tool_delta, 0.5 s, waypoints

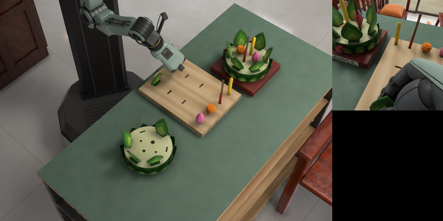R 28 1400 1250, 9 86 50, 72 29 -63, 3, tips 19 42 149, 31 63 150, 8 66 150, -14 48 77. Base. Camera 1480, -1 81 58, 100 1 0

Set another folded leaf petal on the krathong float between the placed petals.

R511492477500500500497t502519493i498490496m500491496r500501495
